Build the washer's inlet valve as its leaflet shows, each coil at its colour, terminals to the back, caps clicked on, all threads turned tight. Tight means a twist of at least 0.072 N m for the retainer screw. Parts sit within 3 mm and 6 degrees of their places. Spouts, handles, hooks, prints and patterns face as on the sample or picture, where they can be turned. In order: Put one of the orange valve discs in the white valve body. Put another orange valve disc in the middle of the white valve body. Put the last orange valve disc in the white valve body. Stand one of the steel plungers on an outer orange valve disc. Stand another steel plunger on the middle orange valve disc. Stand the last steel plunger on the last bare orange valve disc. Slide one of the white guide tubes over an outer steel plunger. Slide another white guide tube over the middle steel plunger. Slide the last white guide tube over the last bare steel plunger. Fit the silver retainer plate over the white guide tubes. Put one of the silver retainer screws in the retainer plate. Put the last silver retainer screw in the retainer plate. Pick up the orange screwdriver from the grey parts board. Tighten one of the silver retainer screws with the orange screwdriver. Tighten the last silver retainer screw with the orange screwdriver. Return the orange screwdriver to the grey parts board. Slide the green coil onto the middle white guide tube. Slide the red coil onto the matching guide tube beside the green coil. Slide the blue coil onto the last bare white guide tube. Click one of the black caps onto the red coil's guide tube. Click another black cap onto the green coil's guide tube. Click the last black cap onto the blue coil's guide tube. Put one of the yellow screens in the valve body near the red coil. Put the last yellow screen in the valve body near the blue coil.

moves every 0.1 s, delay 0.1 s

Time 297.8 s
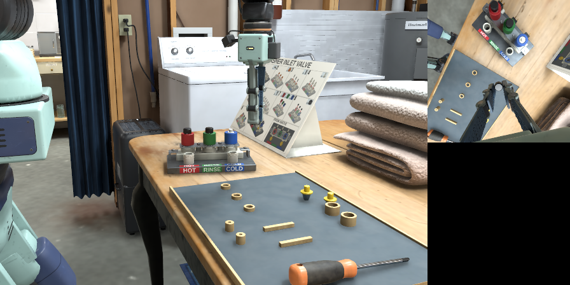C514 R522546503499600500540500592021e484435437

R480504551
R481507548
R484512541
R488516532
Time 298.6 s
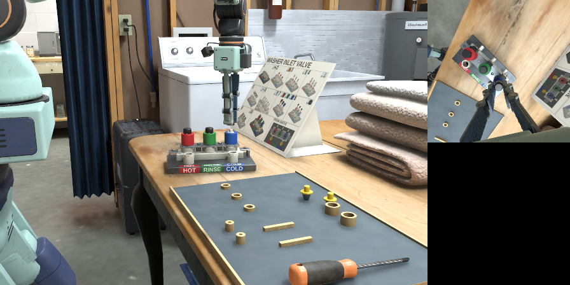C514 R510555531499600500540500592021e484445457

hold
hold
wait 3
R500501499
R500503499
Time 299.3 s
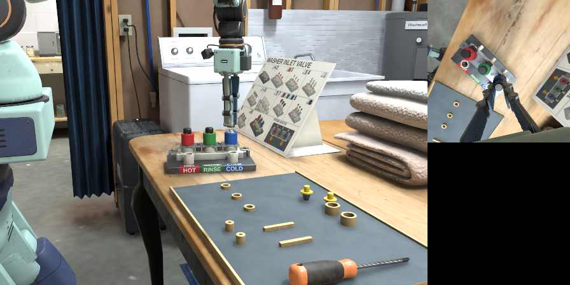C514 R510555531499600501540500592021e484445457

R500504499
R500503499
R500503500
R501503500
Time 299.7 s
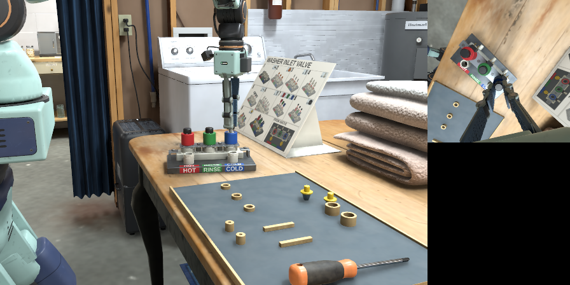C514 R510557531499600500540500592021e485446457

R500503500
R500503500
R500503500
R500504500
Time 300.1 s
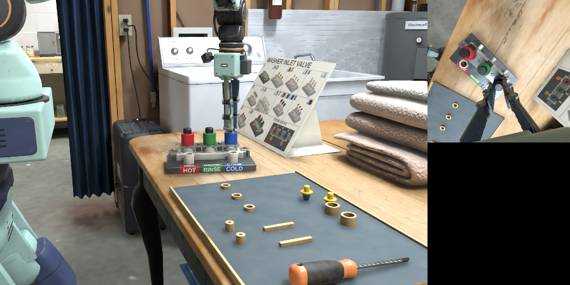C514 R510558531499600501540500592021e485447457

R500505500
R500506500
R500508500
R500510500
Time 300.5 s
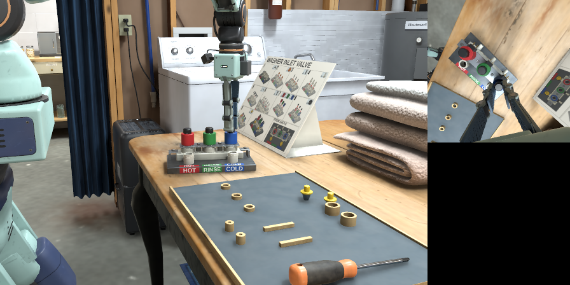C514 R510558531499600501540500592021e485447457

R500511500
R500512500
R500513500
hold
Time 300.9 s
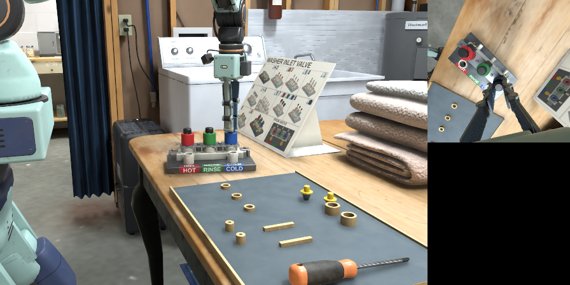C514 R510559531500600501540499592021e485447457

hold
hold
hold
R500505499
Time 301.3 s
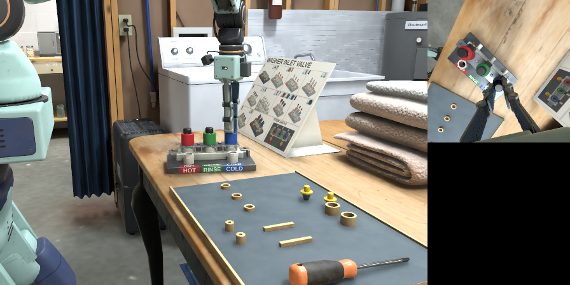C514 R510559531500600501540499592020e485448457

R500500500499500501510
hold
R499500500
hold
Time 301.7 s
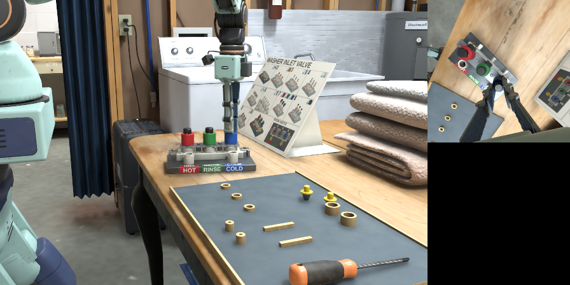C514 R510560531499600500540501592030e485448458

R500499500
R501496500
R501493500
R500491500
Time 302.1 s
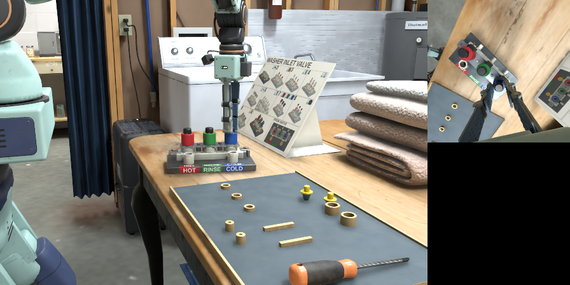C514 R510558531499600500540501592031e485447457

R500492500499500501500
R500495500
hold
hold
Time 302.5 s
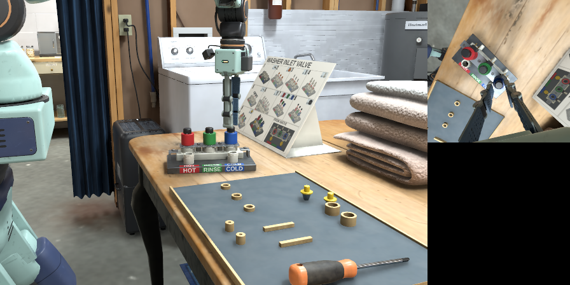C514 R511556531498600499540502592031e485446457

R500500500500500500477
hold
hold
hold
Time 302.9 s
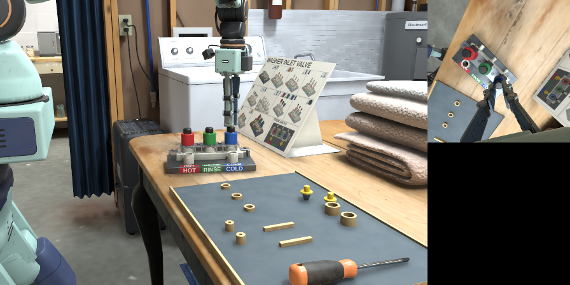C514 R511556531498600499540502592006e485446457

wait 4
R500501500
R500503500501500499500
R500504500
hold
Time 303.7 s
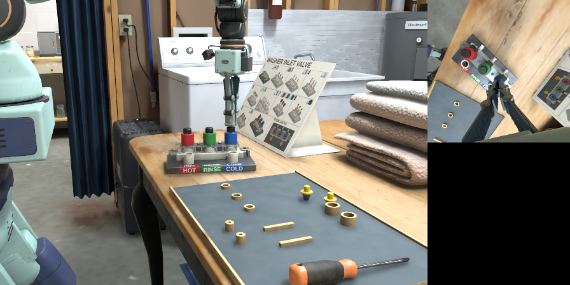C514 R510557531499600500540500592005e485446457

R500502500
R500503500
R500504500
R500506500
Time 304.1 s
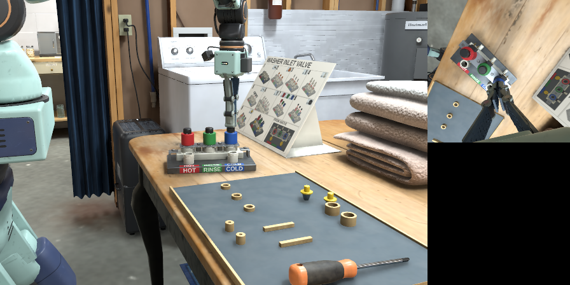C514 R511557531499600500540500592003e485446457

R500508500
R500510500
R500513500
R500515500
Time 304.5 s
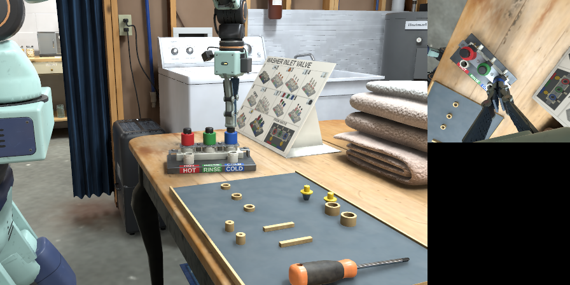C514 R511557531499600500540500592003e485447457

R500517500
R500518500
R500519500
R500520500
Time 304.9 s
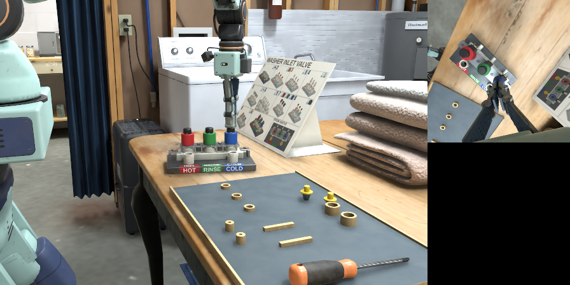C514 R510557531499600501540500592003e485447457

hold
R502503502
R501503501
hold
hold
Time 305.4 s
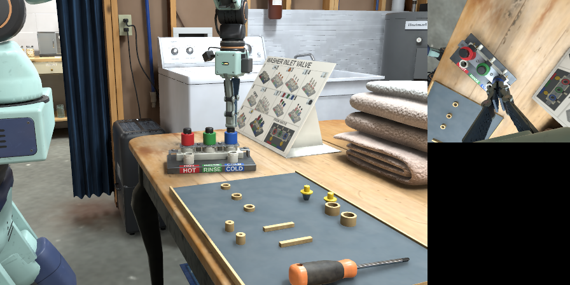C514 R511557531499600500540501592003e485447457

hold
hold
R499501498
R498499497500500500525
R498498498
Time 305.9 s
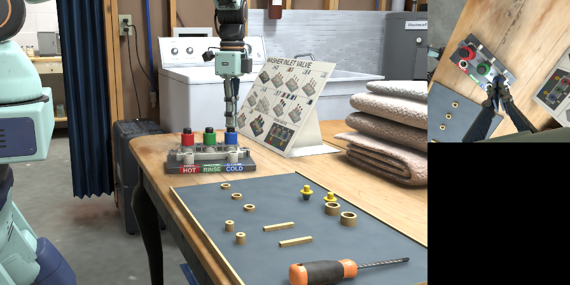C514 R511557531499600500540500592004e484446457

hold
hold
R500501500
R500503500
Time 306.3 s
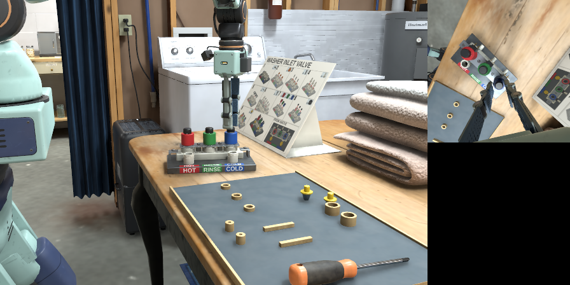C514 R510556531499600500540500592031e484446457

R500506500
R500507500
R500506500
hold
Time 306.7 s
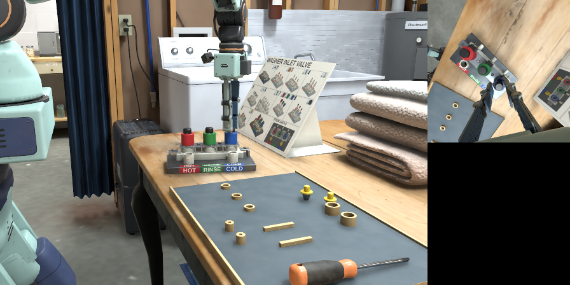C514 R510559531499600500540500592031e485447457

R501501500
R501500500500500500483
hold
hold
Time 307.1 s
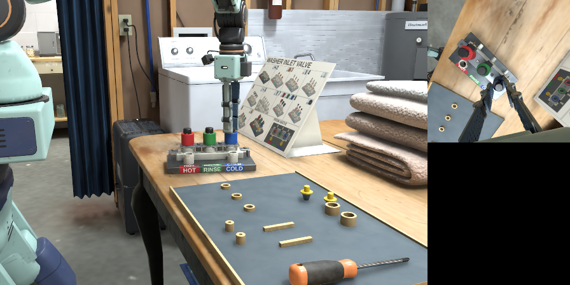C514 R510559531499600500540500592026e485447457

hold
hold
R499500499500500500492
hold
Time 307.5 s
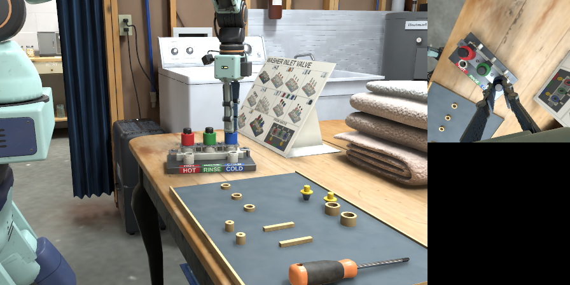C514 R511559531499600500540500592020e485447457

hold
R499501499
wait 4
R499500499
R499498499
hold
hold
hold
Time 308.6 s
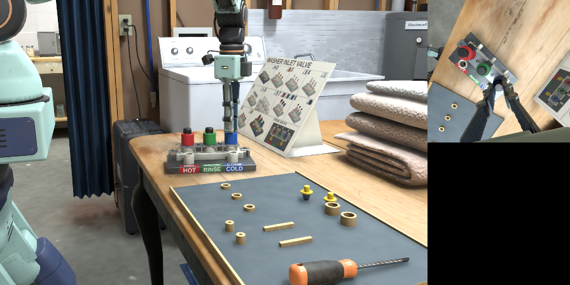C514 R511559531499600500540500592020e485447457

R499499499
R499500499500500500510
R499500499500500500509
hold
R501500500
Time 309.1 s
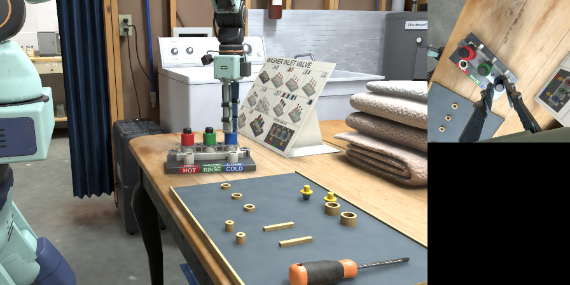C514 R510559530499600500540500592030e485447457

R501499500
R500492500
R501485498
R507481487
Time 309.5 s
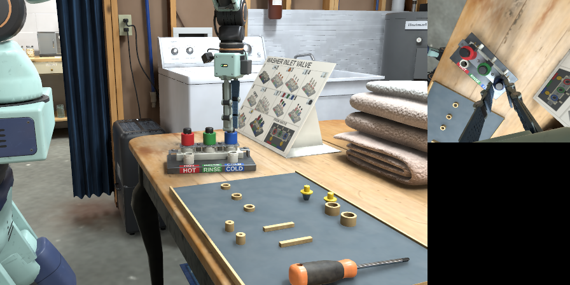C514 R511556530499600500540500592030e484445456

R513482475499499500500
R520486462499498500500
R524492455500497500496
R527495450500497500500
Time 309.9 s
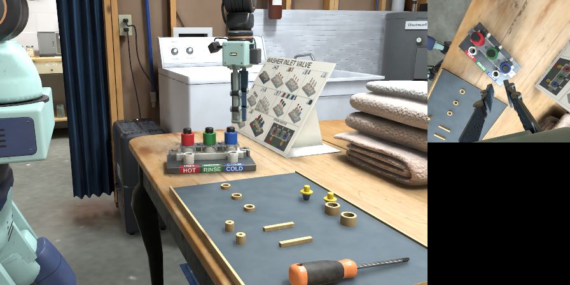C514 R520550512500600500536500593027e485440444

R526497450500496501500
R526498452499496501500
R526500452499496500500
R526501451499496500500
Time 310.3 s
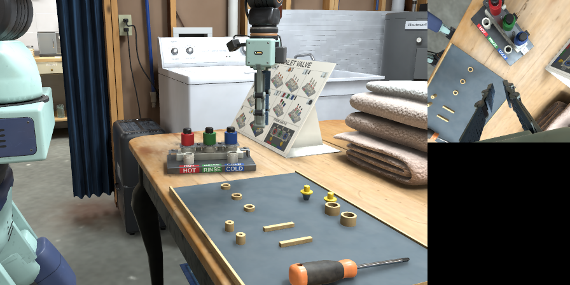C514 R531549494499600500531500595026e487438430

R526502451500496500500
R526506451500497500500
R525511453499497500500
R524517457499497500500
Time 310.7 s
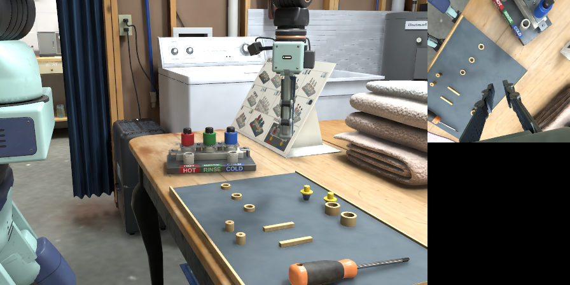C514 R544552470499600500526501597026e488440417

R520522464500497500500
R514529475
R508532484499499500500
R503525494
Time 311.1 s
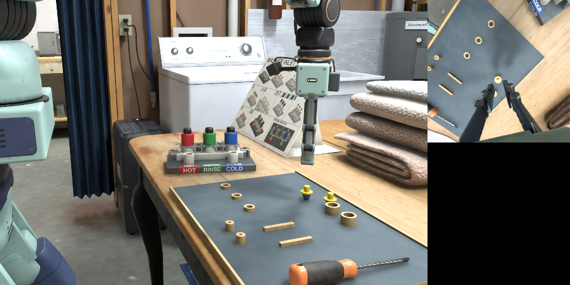C514 R549563461498600500523501597026e492448412

R501515499
R500508500500500499500
hold
R500501500
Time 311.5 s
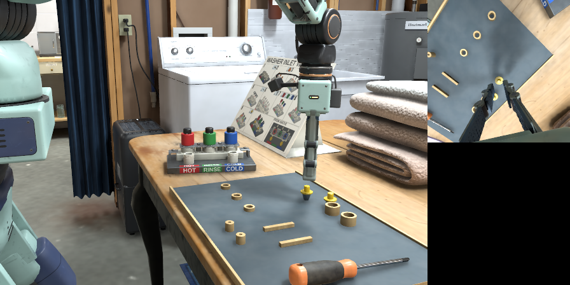C514 R549568461499600499523501597026e493450412

hold
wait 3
R499504501
R498509502
R498514502501500500500
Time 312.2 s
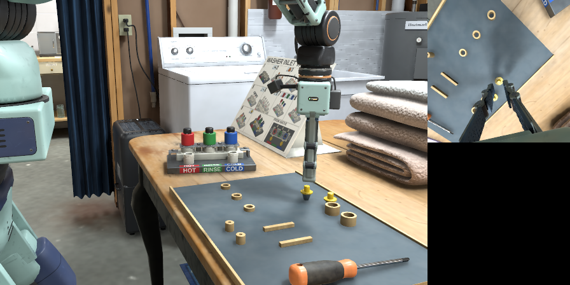C514 R549570461499600500523501597026e494451413

R499516501
R500513500
R500508500
R500504499
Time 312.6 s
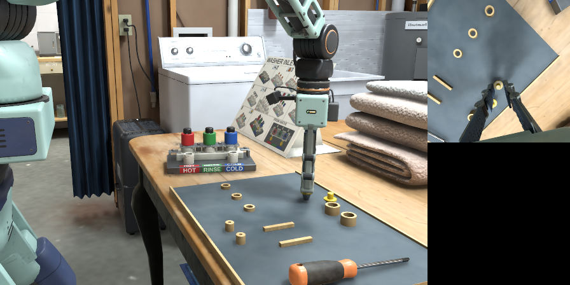C514 R548575461499600500523500597026e495454413

R500502500500500500483
R500500500
hold
hold
hold
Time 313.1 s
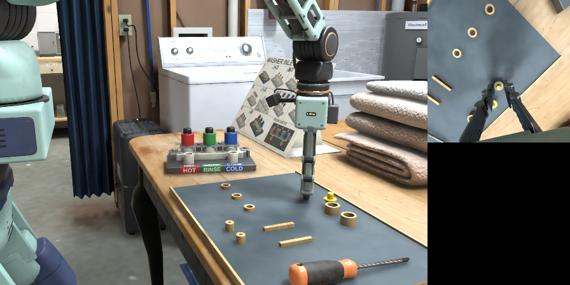C514 R548575461499600500523500597025e495454413

hold
hold
hold
R500499500
R500493500500499500500
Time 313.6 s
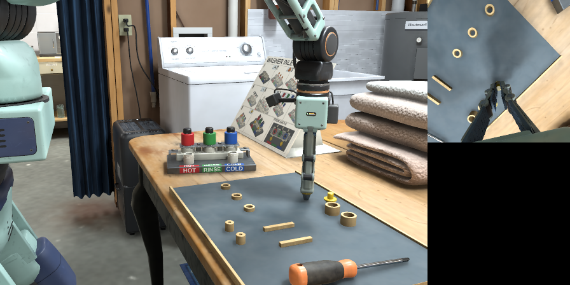C514 R548575461499600500523500597011e495454413

R499485501500498500500
R494475505500493500500
R488469510500488500500
R480470518500483500500
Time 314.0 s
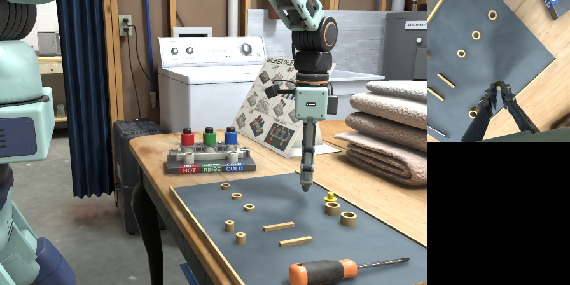C514 R547567463499600501516500599011e492447412

R473476524500479500500
R467483529500475501500
R463488532500472501500
R462493533500470501500
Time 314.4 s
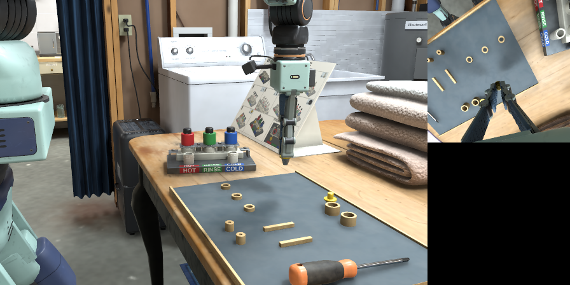C514 R534557473499600500482500598011e488440414

R462496534500468500500e500498508
R462499534500467500500e502501510
R461500534501466501500e502502514
R461501534500467501500e502502516
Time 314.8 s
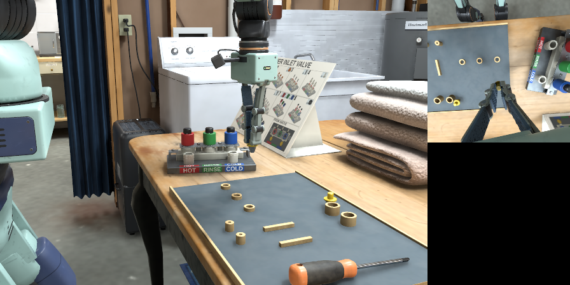C514 R517556488500600500437500578011e488439420

R462501534500468501500
R461502534501469501500
R462502533501472500500
R461504534501474500500
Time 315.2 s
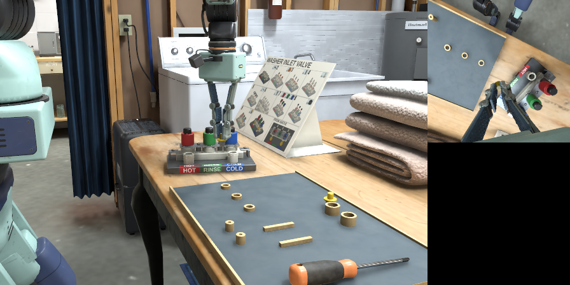C514 R500556502499600500408499540011e489441429

R462508533500477501500
R469512527500482501500
R477514520500488500500
R487514511501493500500
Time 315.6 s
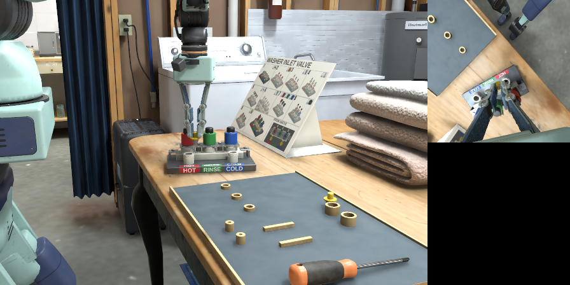C514 R485560515499600500400499510011e490445441

R495511504
R500506500
R500502500
R501501500
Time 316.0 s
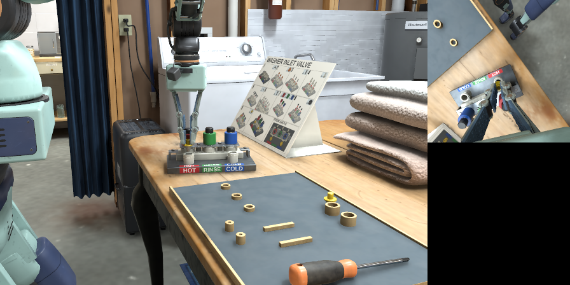C514 R482564517499600501400499506011e490447442

hold
hold
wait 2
R500501501
R500502501
